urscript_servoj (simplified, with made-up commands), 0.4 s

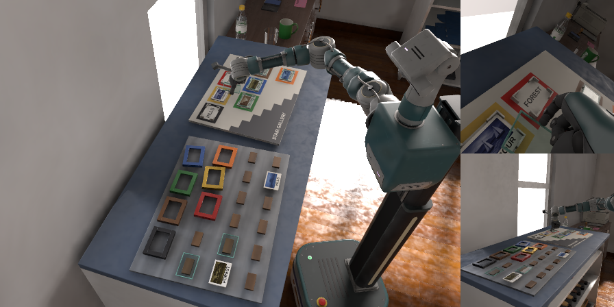R joints 56 79 -69 77 47 -80 114, 462 -649 44, 15 -5 -99, -26 -97 2, 33, tips 15 14 113, 15 79 113, 6 45 63, -10 43 56, -22 42 51. Torso joints 714. Base. Camera 636 698 1144, -8 -65 -75, -99 11 1
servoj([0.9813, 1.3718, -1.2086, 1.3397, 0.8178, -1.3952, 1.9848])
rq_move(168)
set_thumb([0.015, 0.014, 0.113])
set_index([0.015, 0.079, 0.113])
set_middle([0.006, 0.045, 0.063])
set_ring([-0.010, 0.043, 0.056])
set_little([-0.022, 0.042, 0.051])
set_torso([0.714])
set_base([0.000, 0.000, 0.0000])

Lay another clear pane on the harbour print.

servoj([0.9953, 1.3871, -1.1971, 1.3540, 0.8221, -1.3940, 1.9235])
rq_move(210)
set_thumb([0.015, 0.020, 0.112])
set_index([0.016, 0.074, 0.112])
set_base([0.000, 0.000, -0.0001])
